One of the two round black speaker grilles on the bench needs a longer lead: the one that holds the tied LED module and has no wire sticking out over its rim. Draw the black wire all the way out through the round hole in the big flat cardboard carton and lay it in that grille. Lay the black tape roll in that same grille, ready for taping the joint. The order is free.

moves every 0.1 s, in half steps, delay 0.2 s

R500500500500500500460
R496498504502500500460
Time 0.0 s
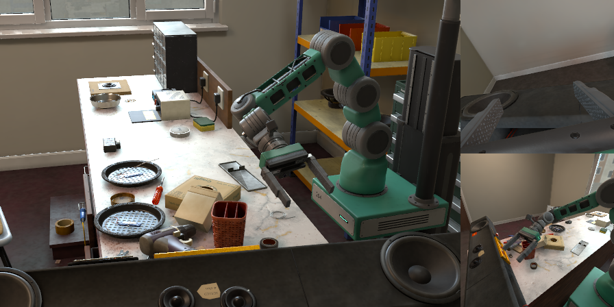C522 R548656560545537419411510455110e569589658

R493498510504502502460
R481500527510504501500
R466504546516504503500
R449512565524506507460
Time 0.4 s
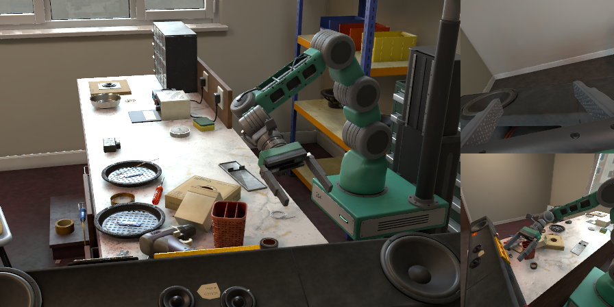C522 R547656561544539419411510456109e570588659

R438522581532508508460
R433526592536510508460
R427530596538512508460
R429530596540512508460
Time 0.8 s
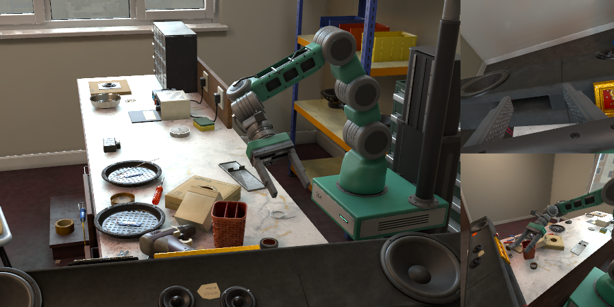C522 R536659576538555426408513463073e571587663

R427530598543512510460
R427528598541510510467
R427528600541510510500
R427528600541512510500
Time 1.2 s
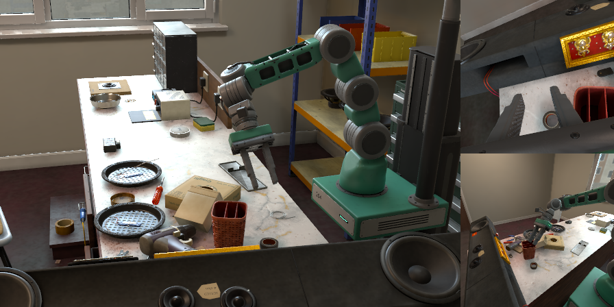C522 R521665595529575441405517475037e572586666

R429528598541512510500
R429526600540512508500
R427526600540510508500
R427528600541510510500
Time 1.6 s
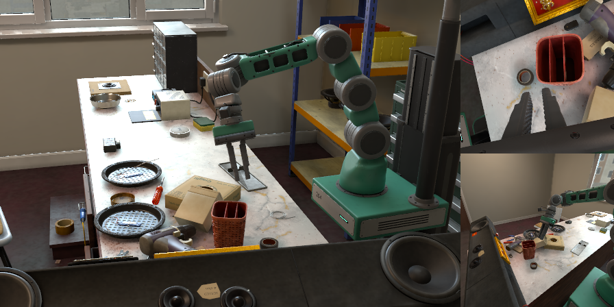C522 R507670615520590461402516487018e570586668

R429530596539512512500
R433536594537512512500
R436546589537512512500
R442552581535510514500
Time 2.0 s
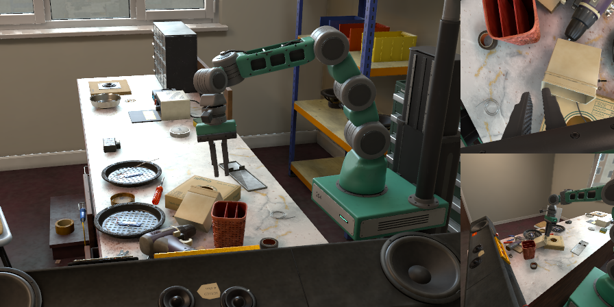C522 R492676635512598485401512499018e568587668

R451554569531508514500
R463546554525508513500
R476532535516506509500
R485518519510502505500
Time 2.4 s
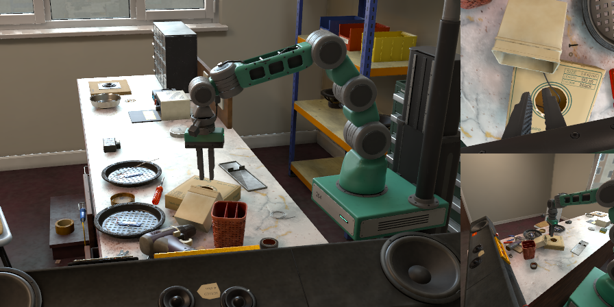C522 R481687651504600504400504508018e566590665

hold
hold
hold
hold
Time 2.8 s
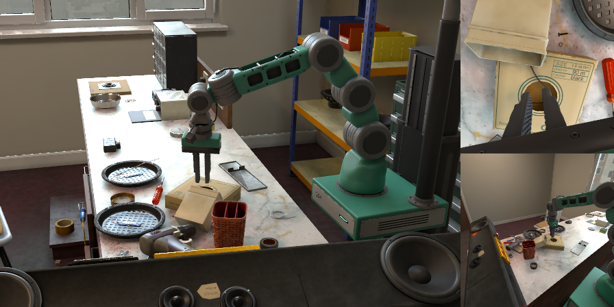C522 R478690654501599510400500510018e563591663

R500504498
R500510496
R500520492
R498526490
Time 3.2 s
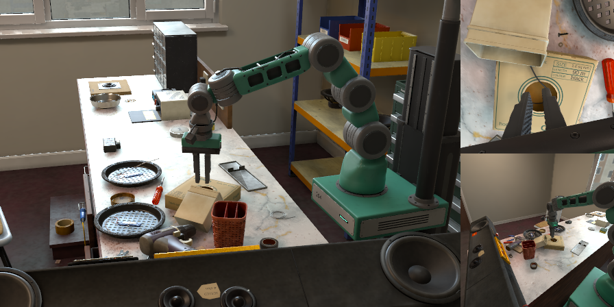C522 R478690654501599510400500509018e563591663

R497532488
R497532488
R498526492
R498520494
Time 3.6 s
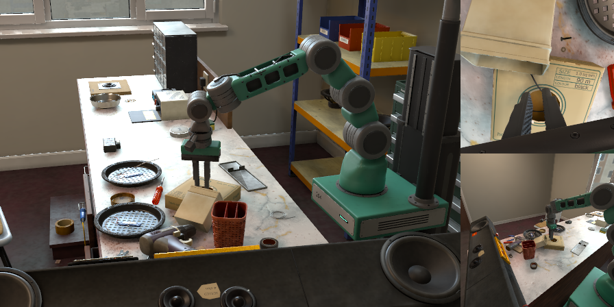C522 R478696652501599510400500509018e561593662

R500512498
R500508498
hold
hold
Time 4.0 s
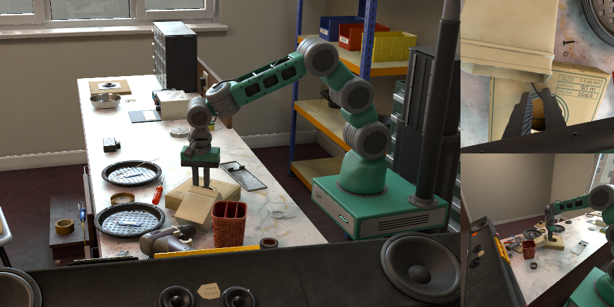C522 R478700651501599510400500509018e560594661

R500500500500500500497
hold
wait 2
R500500500500500500497
hold
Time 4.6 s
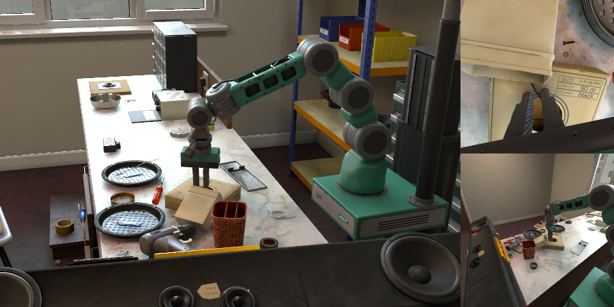C522 R478700651501599510400500509015e560594661

R500500500500500500497
hold
R500500500500500500497
hold
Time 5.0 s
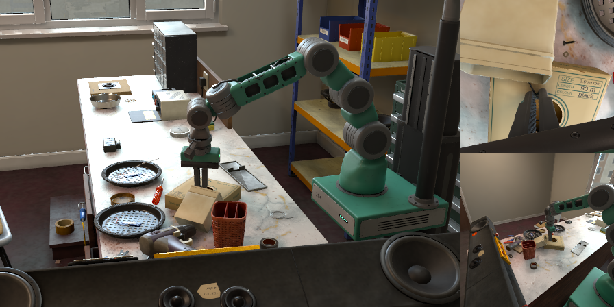C522 R478700651501599510400500509008e560594661

hold
hold
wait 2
R500496502500500502500
R500488504500500504500
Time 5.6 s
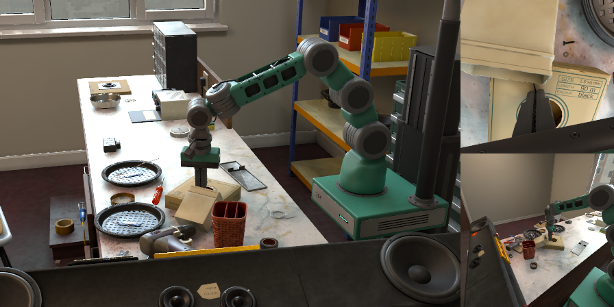C522 R478700651501599510400500509002e560594661

R500472506498502506500
R498456508499502510500
R498436508497502514500
R498422506497502516500
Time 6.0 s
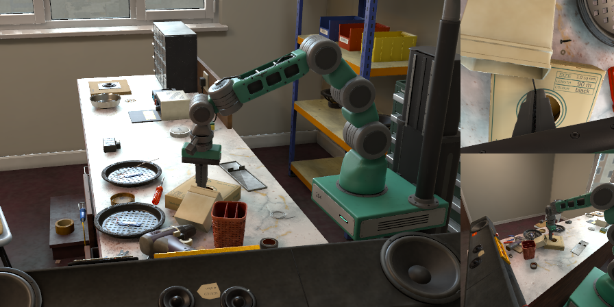C522 R477696652498600510401497510002e562593662

R496412504495502518500
R494408500495502518500
R492404492495502518500
R489402487497502518500
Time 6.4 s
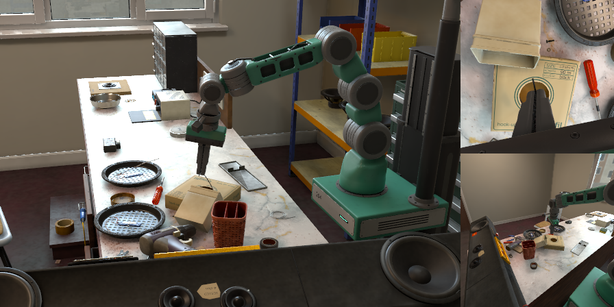C522 R477680653486599507402485512002e572587665

R487398481497502518500
R487396479495502518500
R487394477495504518500
R487394477495504518500
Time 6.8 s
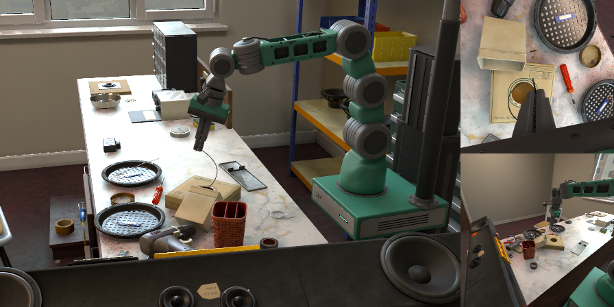C522 R475660650473596504405472514002e582583667

R487396475495502516500
R485394477495502518500
R487396475495502518500
R487394475495502518500
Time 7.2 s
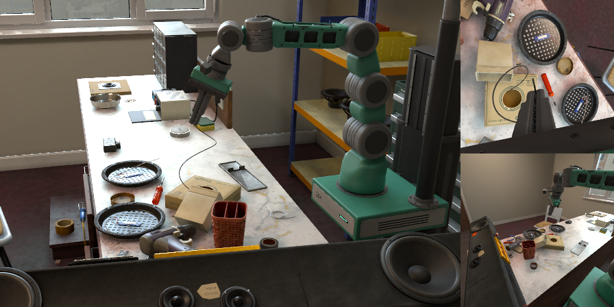C522 R472638645461592501409461517002e588581667

R487394477495502518500
R485398477495502518500
R487408479497502516500
R489424483497502512500
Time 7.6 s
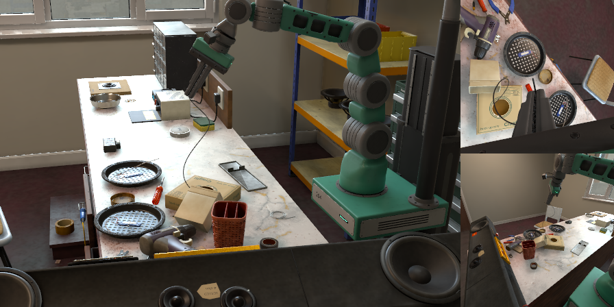C522 R469616640449586498416450520002e589580667

R493446488498502508500
R496466492498500506500
R498486494500500504500
hold
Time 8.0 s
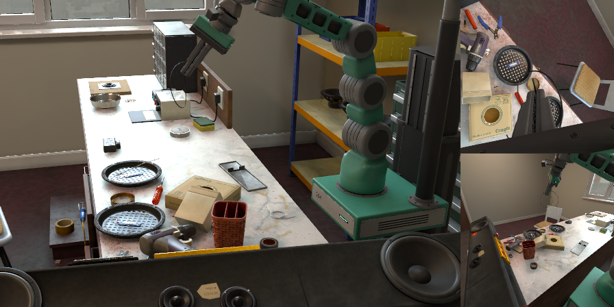C522 R467602637442582497420444522002e585581663

R500500500
hold
hold
hold
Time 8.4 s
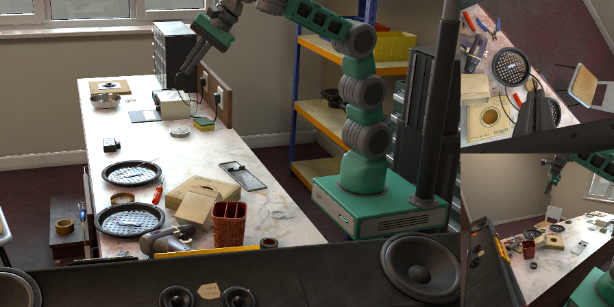C522 R467601636441581497421443522002e585581663

hold
hold
hold
hold
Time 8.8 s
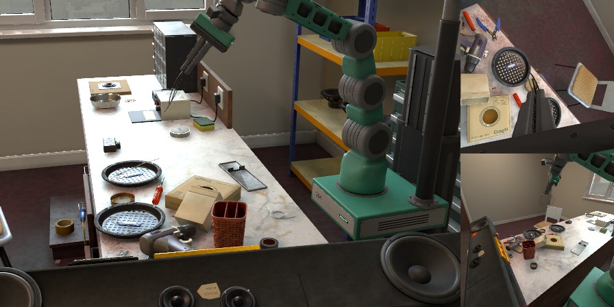C522 R467601636441581497421443522002e585581663

hold
hold
hold
hold
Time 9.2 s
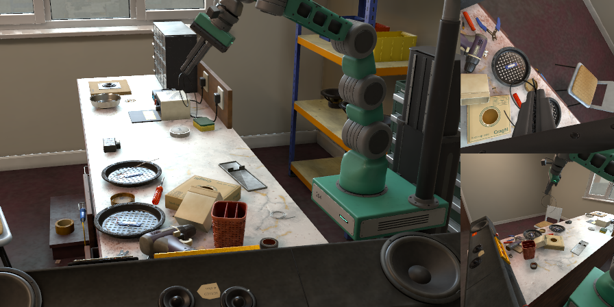C522 R467601636441581497421443522002e585581663

hold
hold
hold
hold
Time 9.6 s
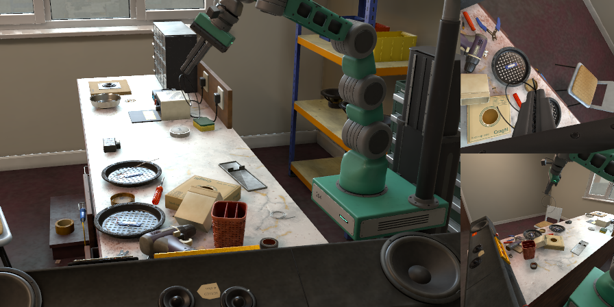C522 R467601636441581497421443522002e585581663

hold
hold
hold
hold
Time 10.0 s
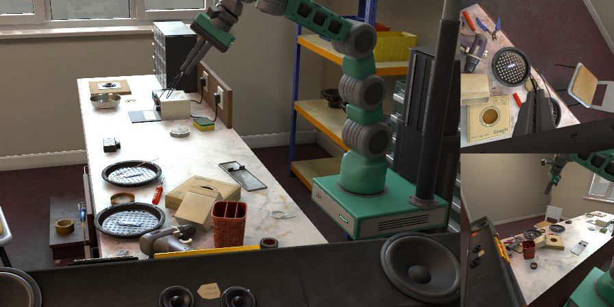C522 R467601636441581497421443522002e585581663

hold
hold
hold
hold
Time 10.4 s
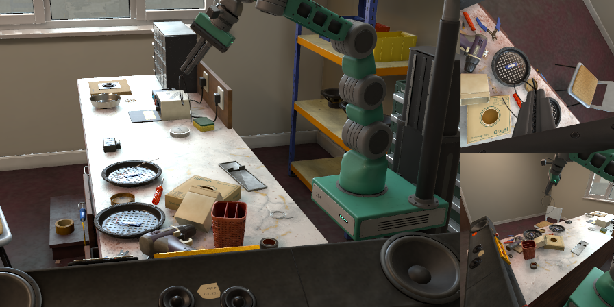C522 R467601636441581497421443522002e585581663

hold
hold
hold
hold
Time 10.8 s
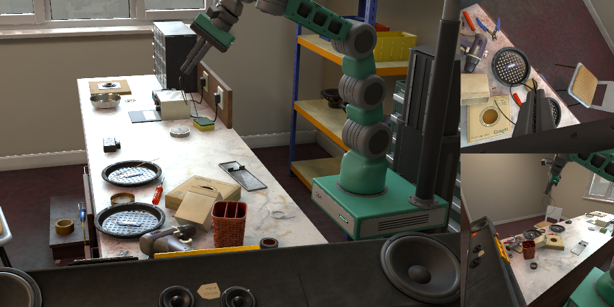C522 R467601636441581497421443522002e585581663

hold
hold
hold
hold
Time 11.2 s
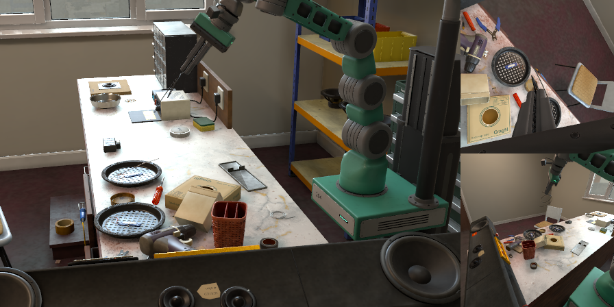C522 R467601636441581497421443522002e585581663

hold
hold
hold
hold
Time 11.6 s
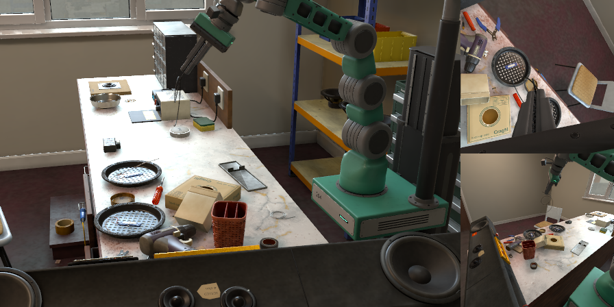C522 R467601636441581497421443522002e585581663

hold
hold
hold
hold
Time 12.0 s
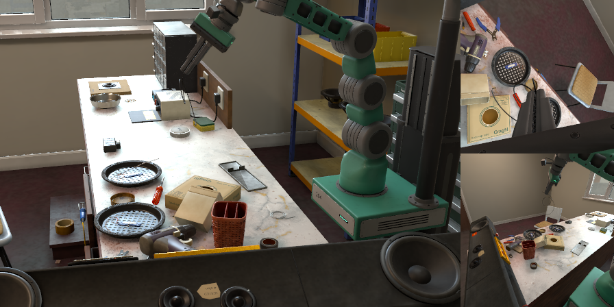C522 R467601636441581497421443522002e585581663

hold
hold
hold
hold
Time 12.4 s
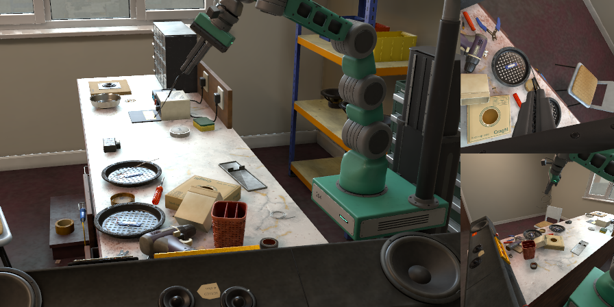C522 R467601636441581497421443522002e585581663

hold
hold
hold
hold
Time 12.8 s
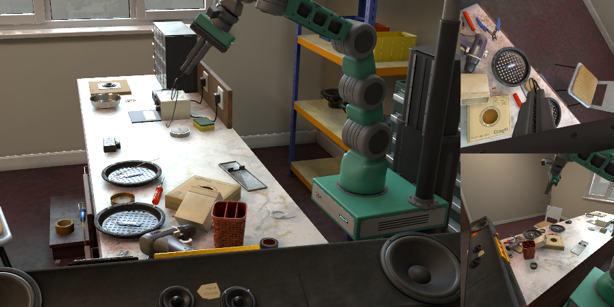C522 R467601636441581497421443522002e585581663

hold
hold
hold
hold
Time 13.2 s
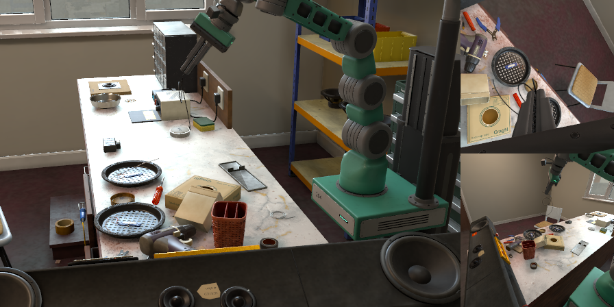C522 R467601636441581497421443522002e585581663

R494508498
R488518495500500498500
R475538489
R465556486498500496500
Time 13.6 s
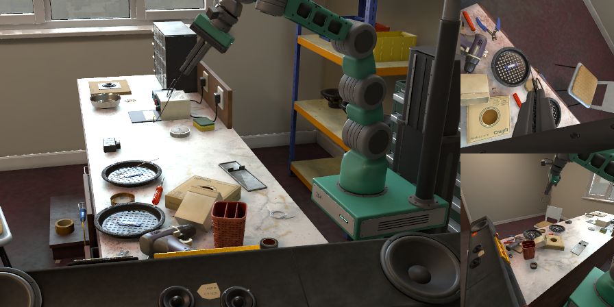C522 R467602636441581497421443522002e585581663

R455572482498500494500
R449584479498498494500
R445590475500498494500
R445590475498500496500
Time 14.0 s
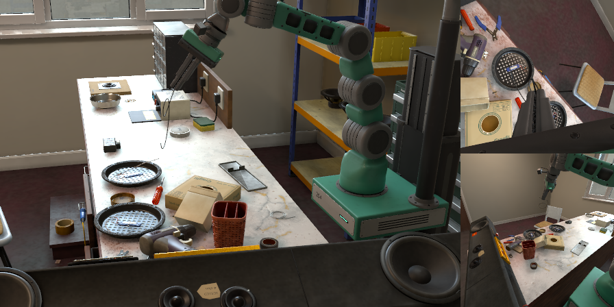C522 R459614633444583497419446522002e581583662

R443590475498500496500
R445590477498498494500
R445590477498498494500
R445592477498500494500
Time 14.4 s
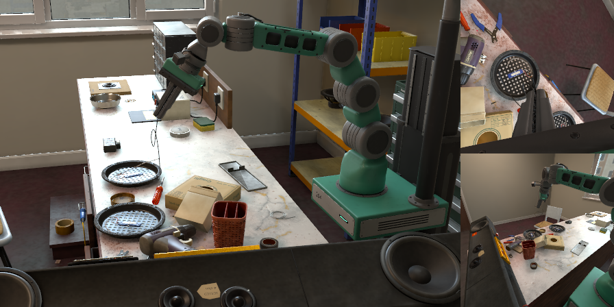C522 R448632628448585496416450522002e571587659

R445590475498500496500
R447588477498498496500
R455588480500498496500
R463586484500500496500
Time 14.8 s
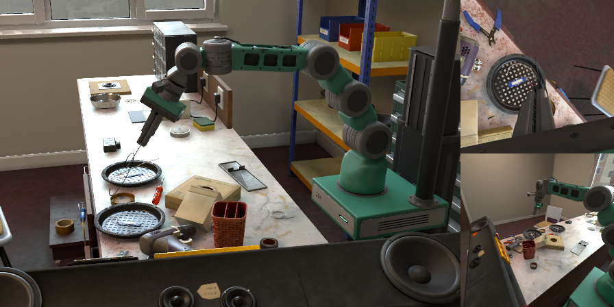C522 R437651623452588495414454523002e559595655

R475582489
R486580493
R496576494
R502576494
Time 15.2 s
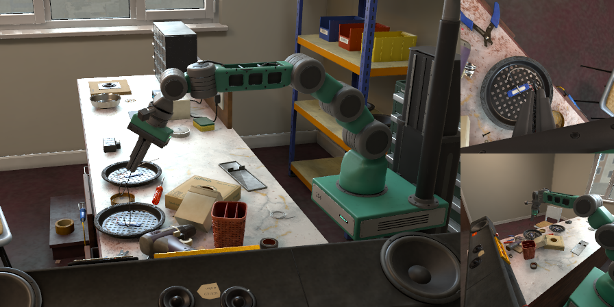C522 R430669620455589495413457523002e550604652

R502574494
R504576494
R504576492
R506574492
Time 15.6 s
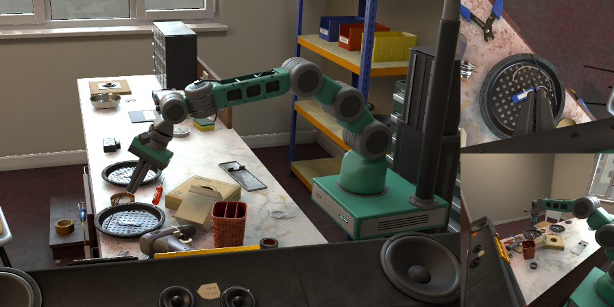C522 R430684619454589495413456523002e548607652

R504566492
R504556494
R502538496
R502524498
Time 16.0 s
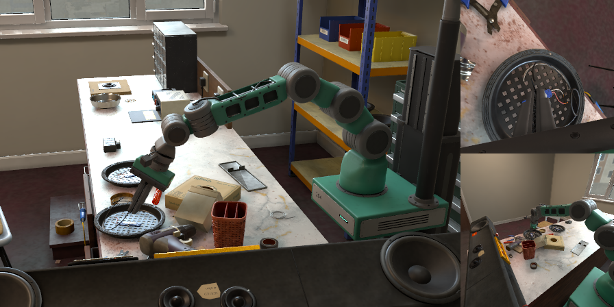C522 R431699617454589495413456523002e546610650

hold
R500504500
hold
R500500500
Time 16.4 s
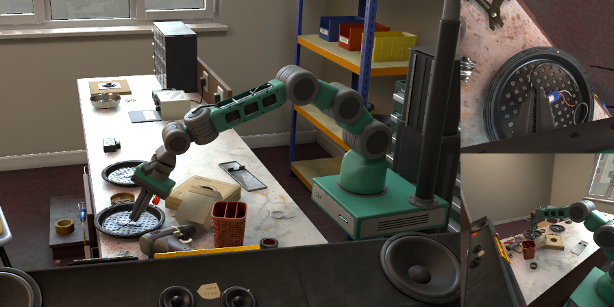C522 R431703617454589495413456523002e545612650

hold
hold
hold
hold
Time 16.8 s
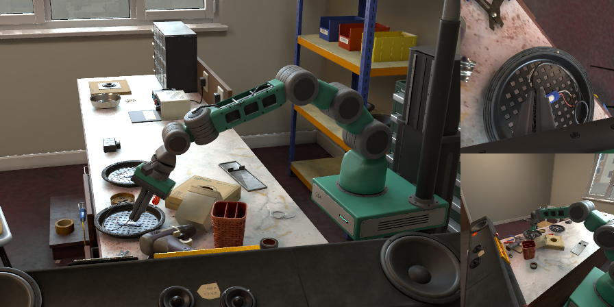C522 R431703617454589495413456523002e545612650

hold
hold
hold
hold
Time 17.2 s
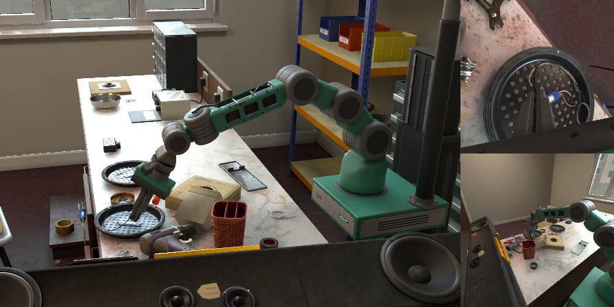C522 R431703617454589495413456523002e545612650

hold
hold
hold
hold
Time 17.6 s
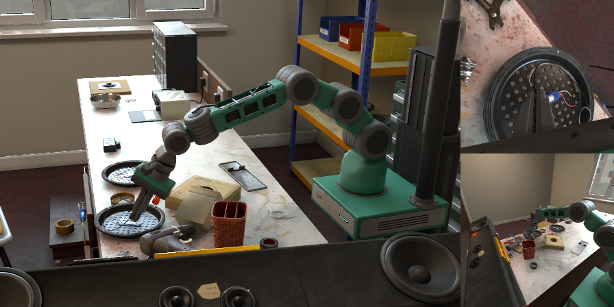C522 R431703617454589495413456523002e545612650

hold
hold
hold
hold
hold
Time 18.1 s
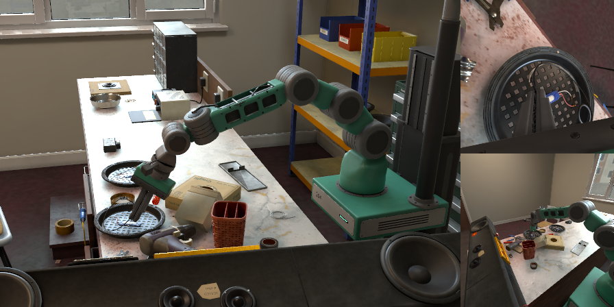C522 R431703617454589495413456523002e545612650

hold
hold
hold
hold
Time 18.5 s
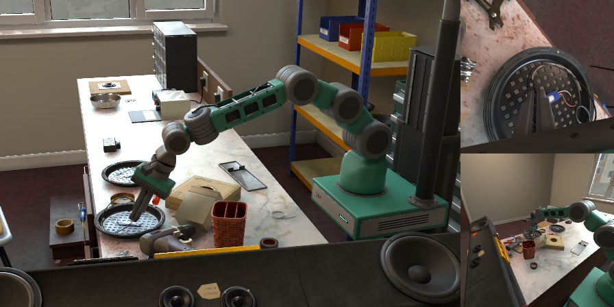C522 R431703617454589495413456523002e545612650

hold
hold
hold
hold
hold
